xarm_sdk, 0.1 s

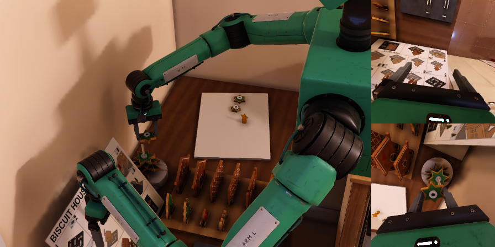R 669 -124 189, 0 0 -100, 86 52 0, 49. L 584 326 271, 0 0 -100, 0 100 0, 110. Base. Camera 60 1071 1329, 28 -72 -64, -95 -32 -6
right.set_servo_cartesian([668.6, -123.9, 189.2, -179.9, -0.1, 121.1])
right.set_gripper_position(382)
left.set_servo_cartesian([584.1, 325.8, 271.3, 180.0, -0.1, -180.0])
left.set_gripper_position(850)
base.move(0.0, 0.0, 0.0)

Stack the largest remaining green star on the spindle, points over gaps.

right.set_servo_cartesian([680.4, -104.3, 185.1, -180.1, 0.0, 120.8])
right.set_gripper_position(342)
left.set_servo_cartesian([583.8, 326.2, 271.2, 180.0, -0.1, -180.0])
base.move(0.0, -0.1, 0.0)
